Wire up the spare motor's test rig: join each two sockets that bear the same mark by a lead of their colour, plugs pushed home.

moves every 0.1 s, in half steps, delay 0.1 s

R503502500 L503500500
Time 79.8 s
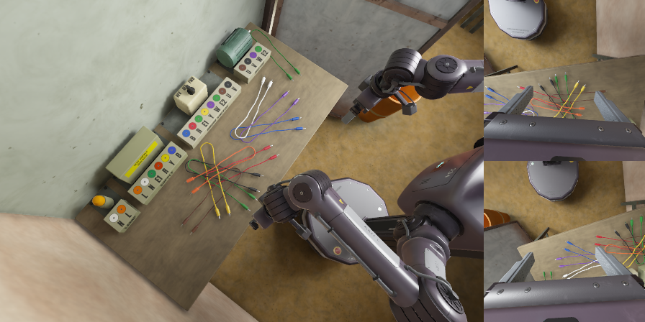C575 R599689340500600500424500435110e686618329 L531705265500600500424500435110e590630217

R503498500 L503498500
R503490500e500490500 L503490500e499490502
R506480499e500478500 L503480500e499478502
R506472499e499470502 L504472501e499470502
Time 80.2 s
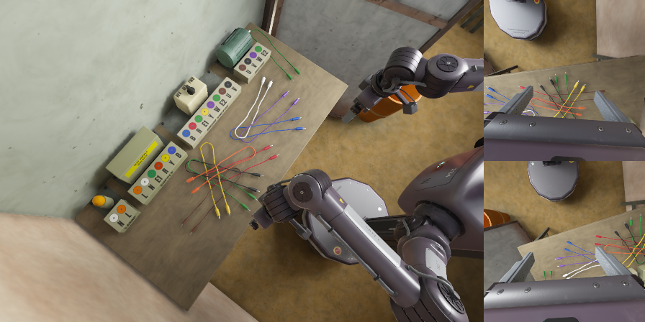C575 R599686340500600500424500435110e686616328 L531702265500600500424500435110e590628217

R503466500e497464500 L506464499e499464502
R503456500e498460499 L503456500e500456503
R503450500e501458496 L503450500e504454505
R503452500e500458497 L503450500e504454505
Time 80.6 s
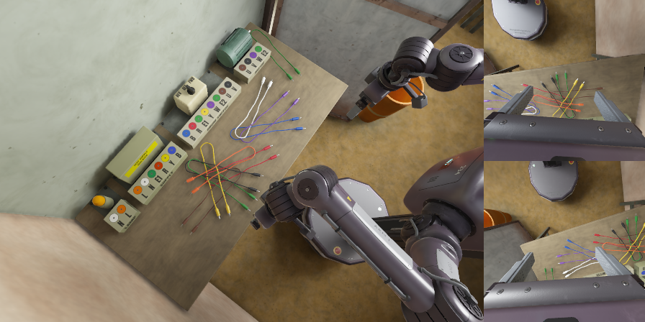C575 R599677340500600500424500435110e687607328 L531692265500600500424500435110e590619217

R504458501e498460499 L503456500e500456503
R503462500e499460502 L503462500e499460502
R503462500e499460502 L503462500e499460502
R503460500e500460500 L506460499e500458503
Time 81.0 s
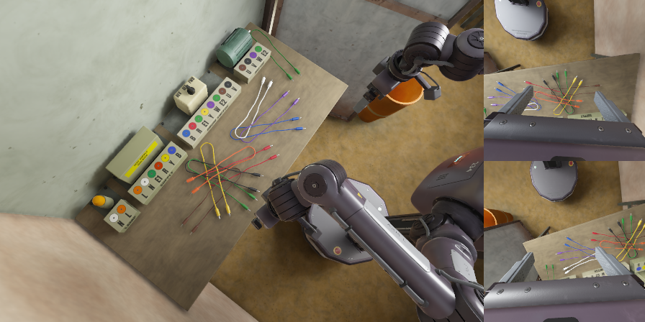C575 R599667340500600500424500435110e686598328 L531683265500600500424500435110e590609217

R506462499e500460500 L506462499e502460501
R506462499e500462500 L503460500e500460503
R503462500e497462500 L503462500e499460502
R503460500e497460500 L503460500e499458502
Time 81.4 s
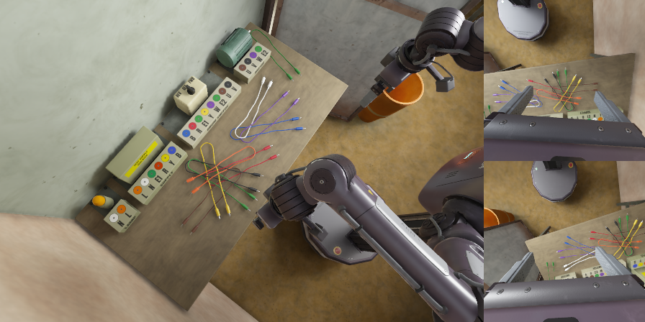C575 R599658340500600500424500435110e687589328 L531674265500600500424500435110e590600217

R503460500e498460499 L503460500e499458502
R503462500e500460500 L504460501e499460502
R506464499e499460502 L506462499e499460502
R506462499e499460502 L504462498e499458502
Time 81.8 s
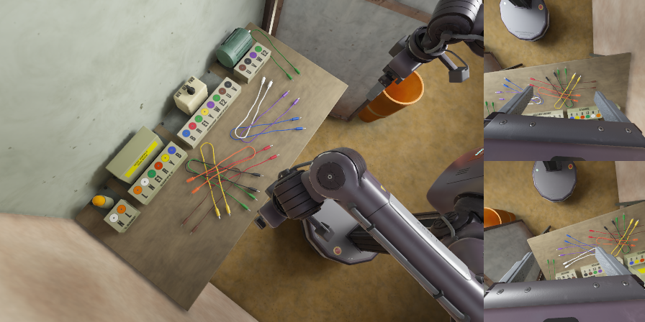C575 R599649340500600500424500435110e687579328 L531665265500600500424500435110e590591217

R504458501e498460499 L503458500e500458503
R503462500e498462499 L504460501e500460503
R503462500e497462500 L504462501e500460503
R504464501e497462500 L503464500e499460502
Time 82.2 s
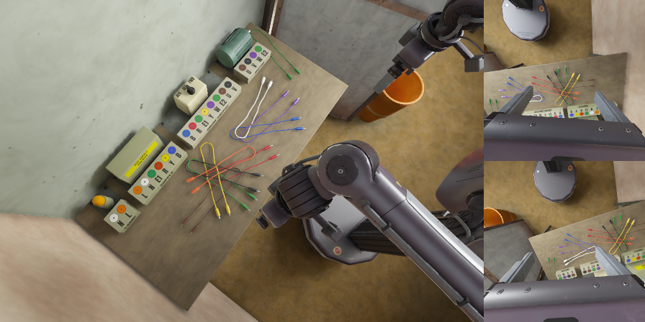C575 R599640340500600500424500435110e687571328 L531656265500600500424500435110e590582217

R503462500e498460499 L503462500e499460502
R504462498e498460499 L504462498e499460502
R506468499e498462503 L506466499e498462499
R506476499e496464505 L504474501e496466499
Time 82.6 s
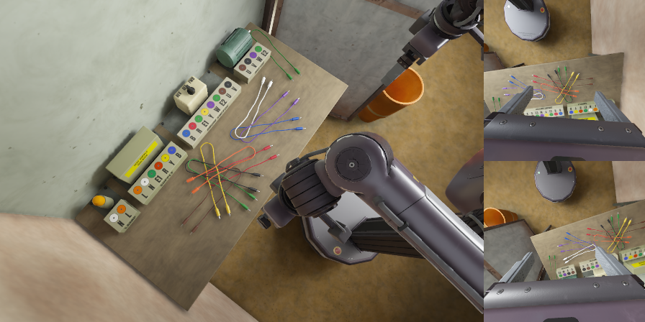C575 R599632340500600500424500435110e686562328 L531647264500600500424500435110e590573217

R504486501e498476503 L503484500e496478499
R503494500 L503494500
hold
hold
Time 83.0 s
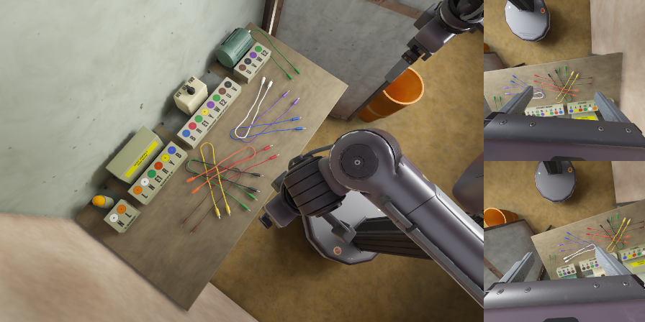C575 R599630340500600500424500435110e686558329 L531646265500600500424500435110e590571217

hold
hold
B501501501
B506504502
B512508504
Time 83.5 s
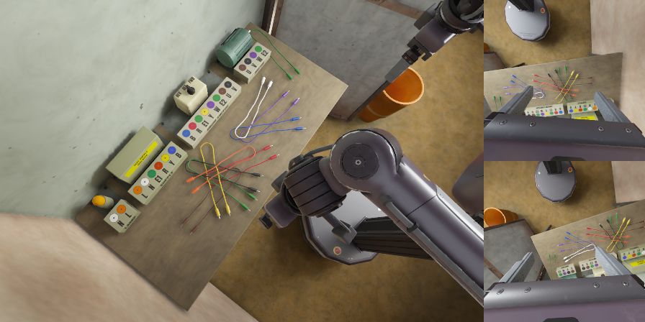C575 R599629340500600500424500435110e685558329 L531645264500600500424500435110e589571217

B519512507
B525516510
B531520512
B535523514
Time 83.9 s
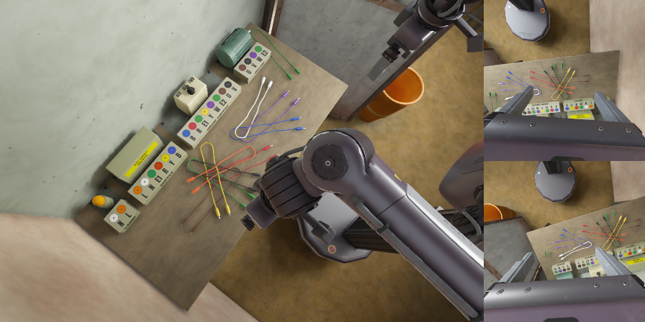C575 R584630341500600500426500433110e671559332 L518645264500600500426500433110e578571218

B539525515
B542528516
B545530518
B547531519
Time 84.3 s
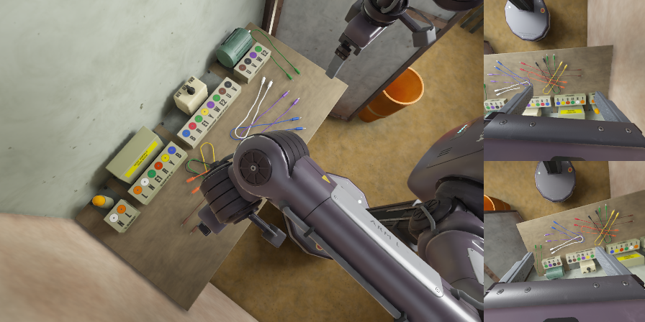C575 R559630342500600500430500429110e646559338 L497645261500600500430500429110e559571219

B549532519
B550533519
B549532519
B548531519
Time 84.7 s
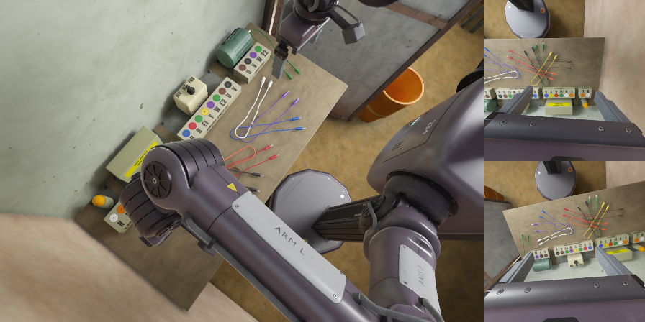C575 R529630341500600500434500425110e617559342 L472645257500600500434500425110e537571218

B546530518
B543529517
B539526515
B535523514
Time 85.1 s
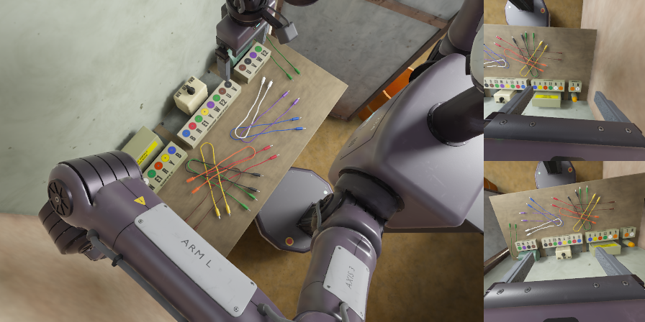C575 R503630339500600500438500421110e591558345 L450645252501600500438500422110e518571216

B531520512
B526517510
B520513508
B513509505
